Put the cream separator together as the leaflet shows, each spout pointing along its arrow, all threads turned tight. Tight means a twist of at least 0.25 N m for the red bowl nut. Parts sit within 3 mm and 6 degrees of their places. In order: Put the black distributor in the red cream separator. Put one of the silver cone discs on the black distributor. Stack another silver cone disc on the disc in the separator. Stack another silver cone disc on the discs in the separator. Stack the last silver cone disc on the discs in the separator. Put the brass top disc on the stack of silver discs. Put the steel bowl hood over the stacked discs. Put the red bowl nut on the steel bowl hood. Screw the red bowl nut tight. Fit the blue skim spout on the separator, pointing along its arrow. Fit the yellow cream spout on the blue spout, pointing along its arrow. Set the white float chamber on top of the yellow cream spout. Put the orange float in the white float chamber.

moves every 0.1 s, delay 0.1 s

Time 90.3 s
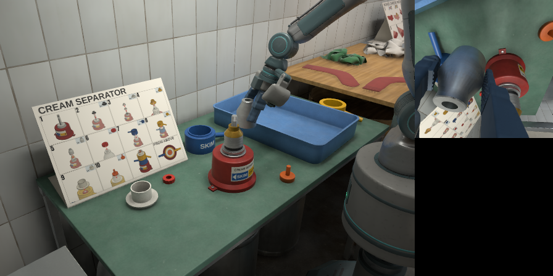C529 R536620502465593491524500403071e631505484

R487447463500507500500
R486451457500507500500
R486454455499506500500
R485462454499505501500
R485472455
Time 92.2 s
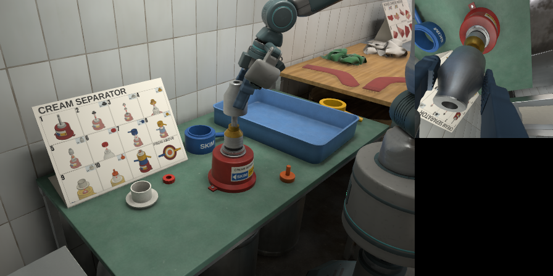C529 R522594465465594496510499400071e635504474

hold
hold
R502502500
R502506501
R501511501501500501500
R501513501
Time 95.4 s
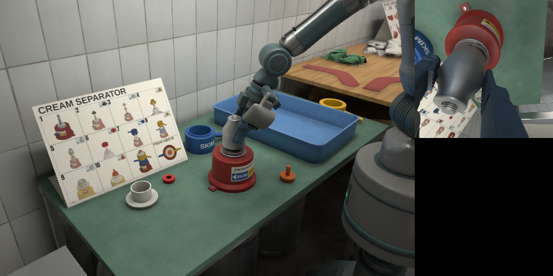C529 R522622466465593497510500401071e623507473

R502504501
R501503501
R502501501
hold
hold
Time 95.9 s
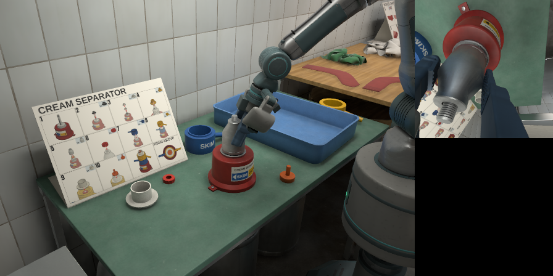C529 R521624466464593497510500401071e622508473

R502500500500500500519
hold
hold
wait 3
R501497500
R501493499
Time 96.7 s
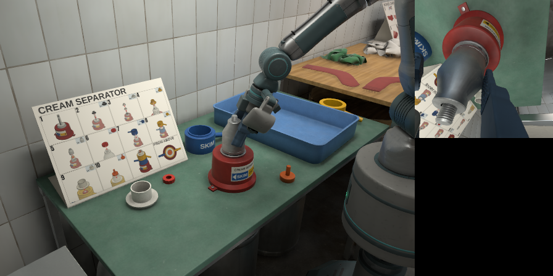C529 R522625466464593497510500401090e622508473

R501483499
R501474500
R494465501
R485464501500501499468
R466476502500504497500
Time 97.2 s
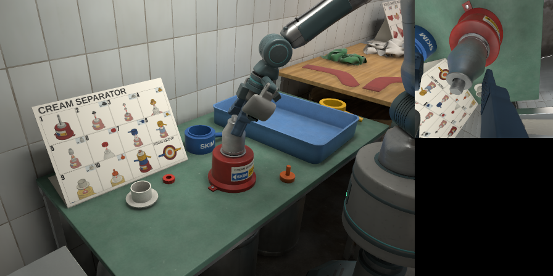C529 R520614466464593497510500401090e626507473

R451495504500507495500
R443512504500512492500
R444519503500515490500
R450526501499517489500
R455533500498517489500
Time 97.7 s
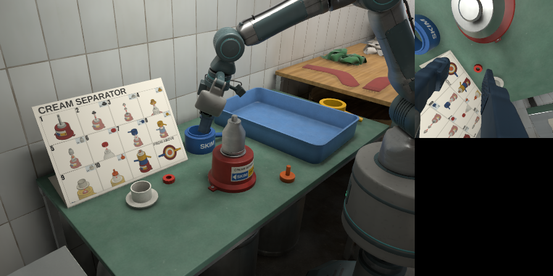C529 R495615467477597502492500400058e603517472

R457537499498517490500
R458538498498517490500
R461539497497515491500
R466539497497513493500
R476538498497509496500
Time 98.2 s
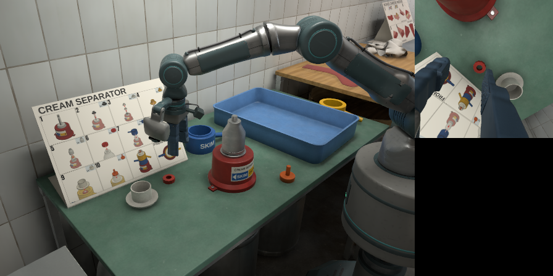C529 R474635466497600502464501407058e572548470

R485535499498505498500
R493529500
R497523499
R500512500
R501504500
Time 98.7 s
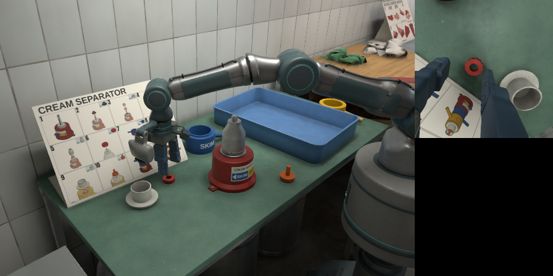C529 R468651465501600500458500409058e561570471

hold
hold
R502502500
R502506500
R502511500501499501500
R502513500
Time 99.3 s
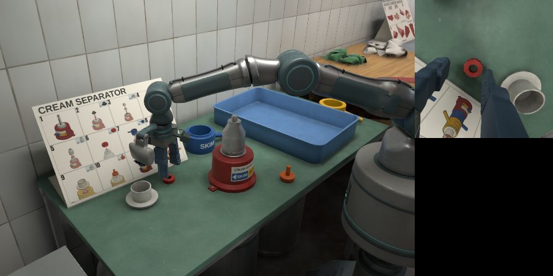C529 R468653466501600500458500409058e561570471

R502513500
R502511501
R502508501
R502504501
R502502501
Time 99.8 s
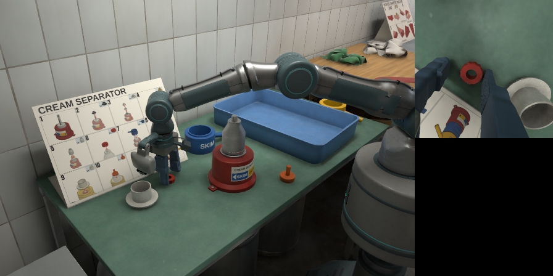C529 R468660466500600501459500409058e561572470

R503501502
hold
hold
hold
R501498501500500500460
R501498501500500500460
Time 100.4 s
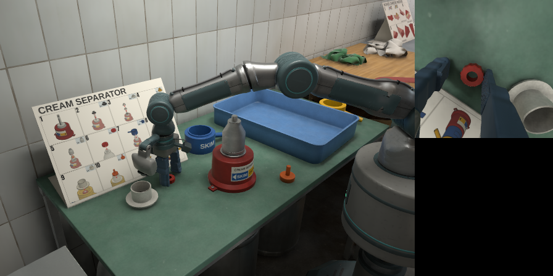C529 R468661466500600500459500409058e561572471

R502498500500500500460
R502498500500500500460
R502498500500500501490
R502499500500500501490
R502498500500500500490
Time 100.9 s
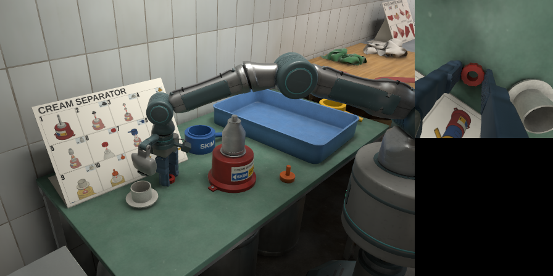C529 R468661466500600500459500409039e561572471

hold
hold
hold
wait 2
R502489500
R502478501500497501500
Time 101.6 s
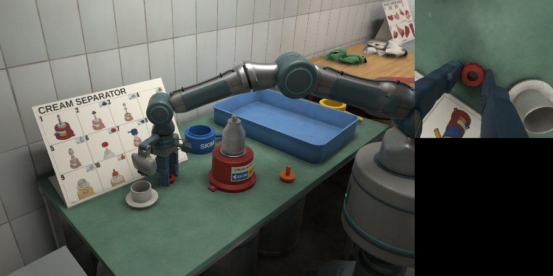C529 R468661466500600500459500409039e561572471

R503465501500490501500
R505459501500483502500
R507452502500476505500
R511449503501471508500
R517450505503468510500
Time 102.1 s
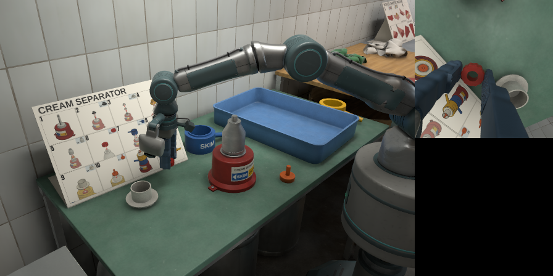C529 R470642467495600500484499401039e565560471

R522454505504467511500
R526459507505466511500
R530462508506466511500
R533466508507466507500
R535468507508466503500
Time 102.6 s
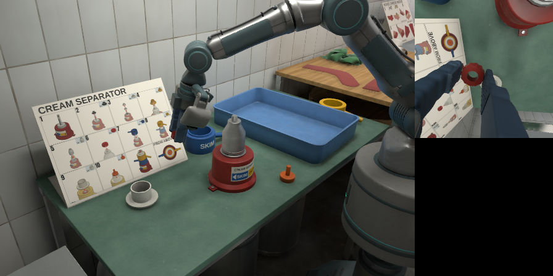C529 R481622470475597499541510409039e586531473

R535470506509466498500
R537470506508466495500
R539470506507466491500
R541470507507466488500
R543470507506467487500
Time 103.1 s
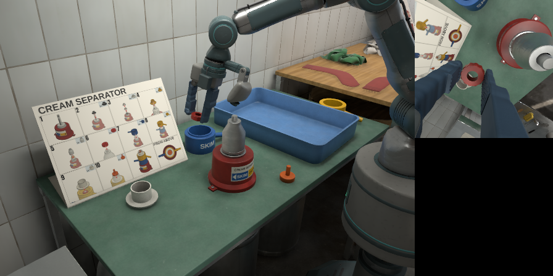C529 R499607473482598498585515450039e602518475

R544471506504468487500
R545475505503470490500
R544482503502473493500
R538495501501479496500
R529508499500486497500
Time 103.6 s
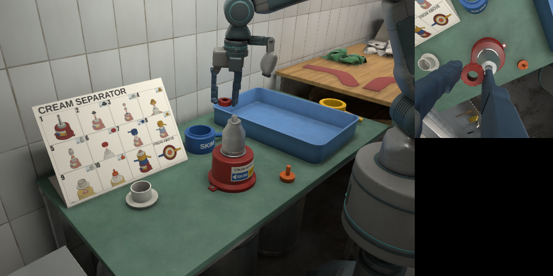C529 R520596475498600499600502500039e614511475

R516517499500493498500
R506517500
R502511500
hold
hold
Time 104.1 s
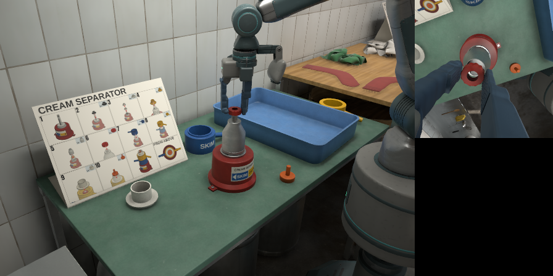C529 R526603475500600499600500509039e617510475

hold
hold
R501500501
R501501501500499500500
R502503501
R502503500
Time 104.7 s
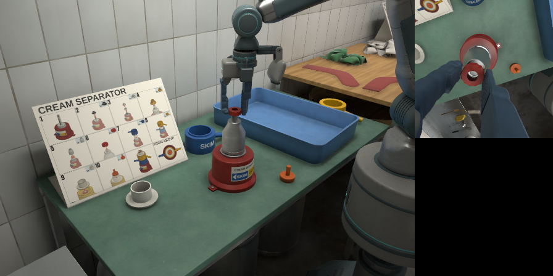C529 R526603475500600499600500510039e617510475

R502504500
R501504500
R501504500
R501504500
R502504500
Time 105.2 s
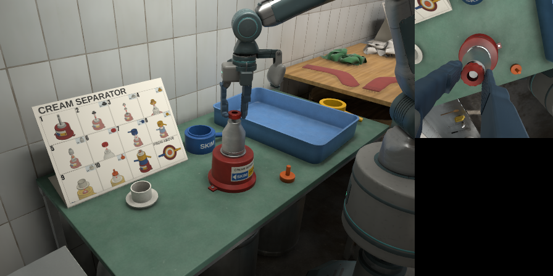C529 R526606475500600499600500510039e616510475

R502504500
R502503500
hold
R501499500
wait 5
R501499497501523500500
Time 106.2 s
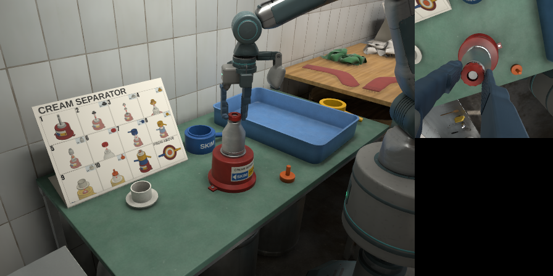C529 R526607475500600499600500510039e616511475

R500499493501546500500
R498499491501558501500
R497499492499559501500
R495499493499559501500
R493499495500559502500
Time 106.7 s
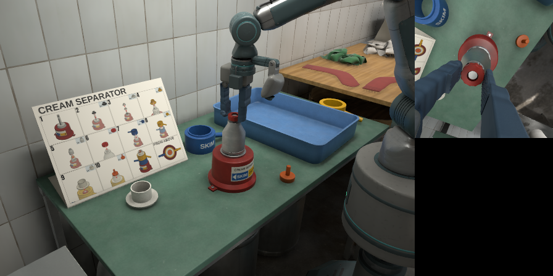C529 R524607471501600501576500435039e614511474

R492499497500559502500
R492499499500559502500
R492499501500559502500
R492499503500560502500
R493499505500560501500
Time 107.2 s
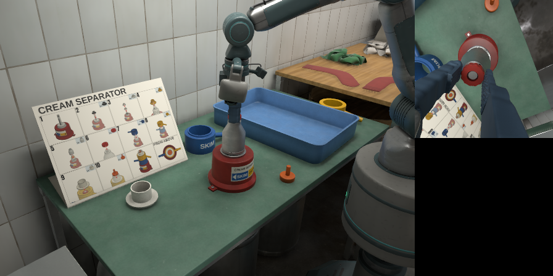C529 R520607470500600500484500401039e611513473

R494499507500559501500
R496499508500559501500
R497499509500559501500
R499499510500559501500
R501499511501559501500
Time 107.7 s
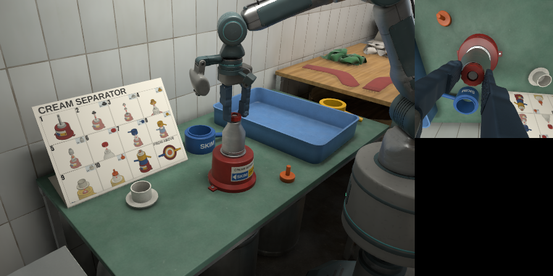C529 R516607473500600500407500463039e608515474

R503499511501559501500
R505499510501559501500
R507499509500559501500
R509499508500559501500
R511499506501560501500
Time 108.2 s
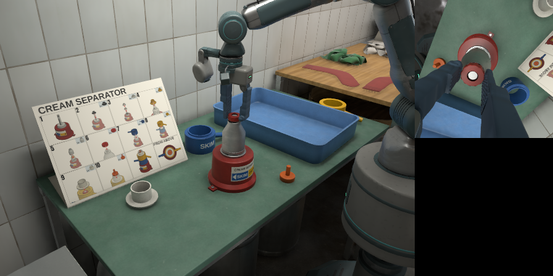C529 R517607478500600500421500561039e608514476

R511499505501556500500
R509499502500536500500
R505499501500515500500
hold
hold
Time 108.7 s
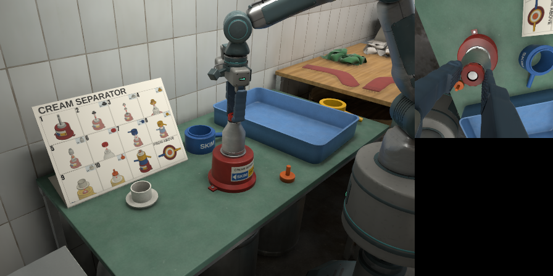C529 R520607479499600500473500596039e611513477

R503499500500499499511
hold
hold
hold
R502498499500499500500
R501498500500496500500
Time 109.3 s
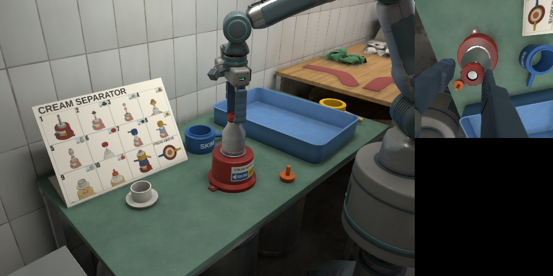C529 R520607479500600500473500596050e611513477

R499497501500489500500
R495497499500469500500
R493498496500450500500
R492499493500440500500
R494499491500438500500
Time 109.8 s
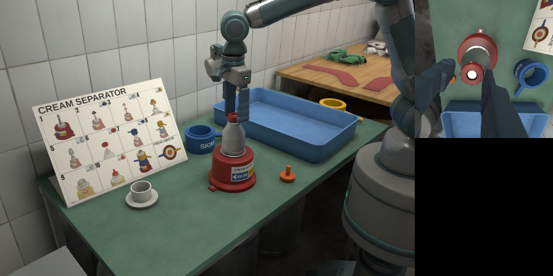C529 R518607479500600501438500579050e609514476

R496498490500438500500
R499498489500437500500
R502499489500437500500
R504499489500438500500
R506499490500438500500
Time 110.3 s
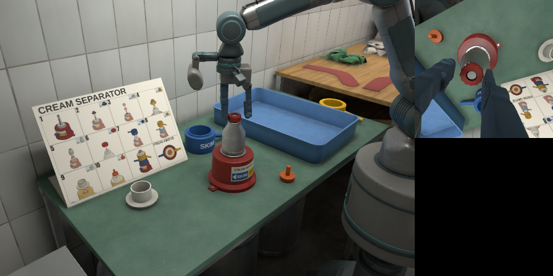C529 R516607474500600501402500482050e607515475

R508498491500438500500
R510498493500438500500
R511498495500438500500
R513499497500438499500
R513499499500438499500
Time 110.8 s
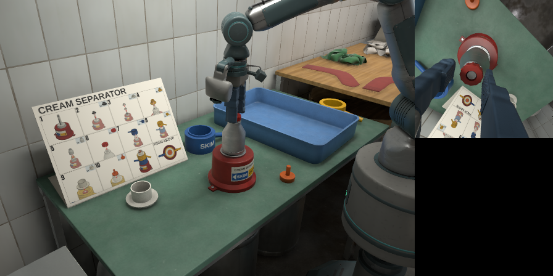C529 R519607469499600501469500405050e610513473

R513499502500438499500
R512498505500438500500
R511499507500437500500
R509498508501437500500
R507499510501438499500
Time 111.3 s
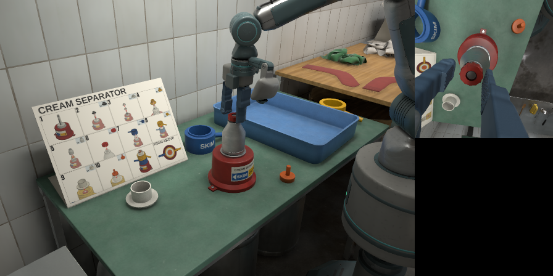C529 R524607470499600500569501428050e615511474

R505498511501438499500
R503499512500438499500
R501498511500438500500
R498499511501438500500
R496498510501437500500
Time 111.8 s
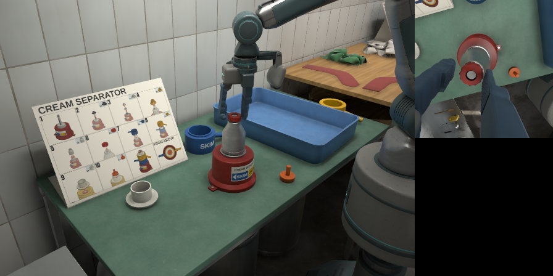C529 R526607476500600500596500527050e616510475

R494499508501437500500
R493499506500442500460
R495499502500462500460
R498498500500484500460
R501498499501497500460
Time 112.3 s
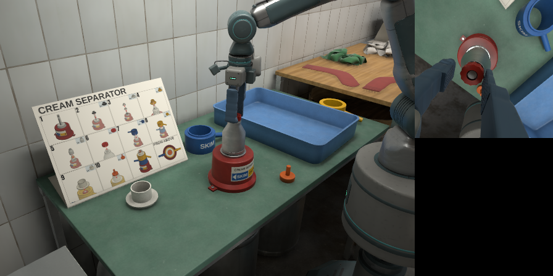C529 R523607479500600500532500595047e613512477

R501498499501500501490
R502498500500501501490
R502498500500501500490
hold
hold
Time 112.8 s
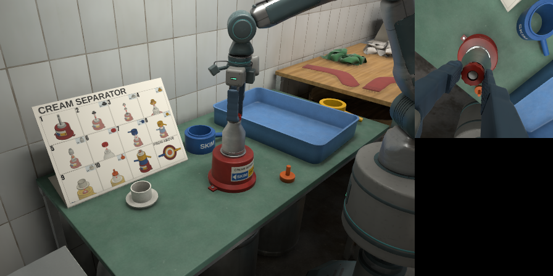C529 R523607479500600501530499595038e613512476

hold
hold
R505498498500522500500
R508498496500545501500
R508498493500558501500
R507498492499558500500
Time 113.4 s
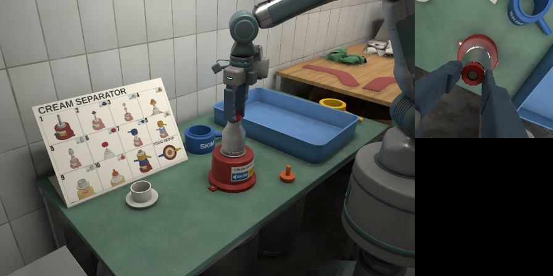C529 R524607478499600502571499570038e615511476

R505498491498558500500
R504498491499559501500
R502498491499559501500
R500498491499559502500
R498498492499558502500
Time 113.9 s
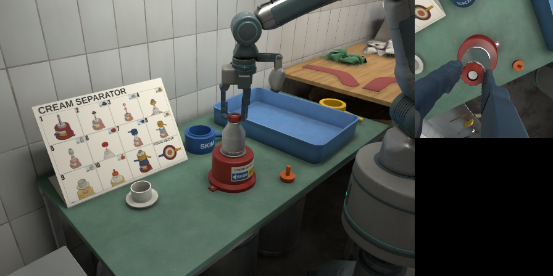C529 R526607473501600502599499486039e615511475

R496498493499558502500
R495498494499559502500
R494498495500559502500
R493498497500559502500
R493498499500559502500
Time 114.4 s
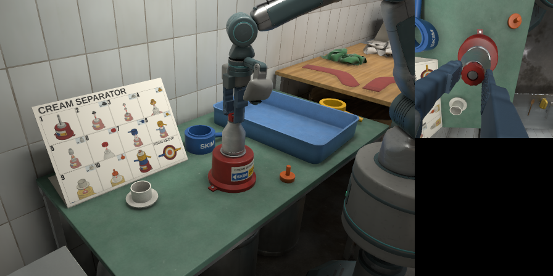C529 R522607470501600500540500409039e613512474

R493498501501559502500
R493498503501559501500
R494498505501559501500
R495498506501559501500
R496498508501558501500
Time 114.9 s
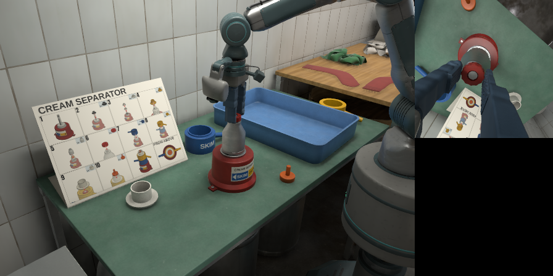C529 R518607471500600500443500418038e609514474

R498498509500558501500
R500498509500559501500
R501498510500559501500
R503498509500559500500
R505498509500559500500
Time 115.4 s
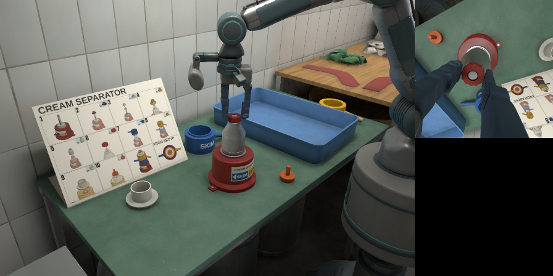C529 R516608475500600500400500505038e608515475

R507498508500559501500
R508498507500558500500
R510498505500558500500
R510498504500555500500
R508498502500536500500
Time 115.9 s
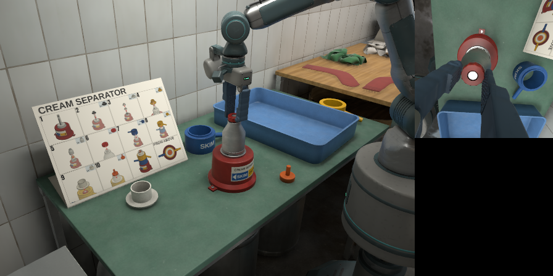C529 R519608479499600500452500588038e610513476

R504498500500515500500
hold
hold
R502498500500500500511
hold
hold
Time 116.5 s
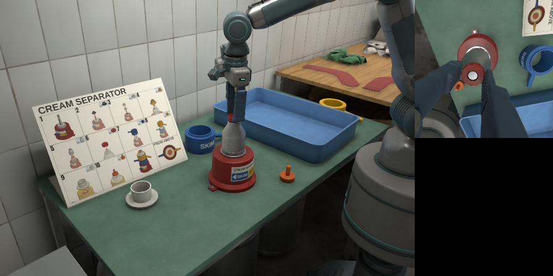C529 R520608479500600500473500596038e611513477

hold
R502498499500498500500
R501498500500495500500
R499498501500489500500
R495498499500470500500
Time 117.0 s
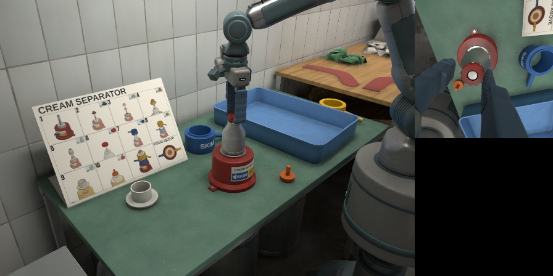C529 R520607479500600501469499595050e610513477

R493499497500451500500
R493499493500439500500
R494499492500437500500
R496499490501438500500
R498499489501438500500
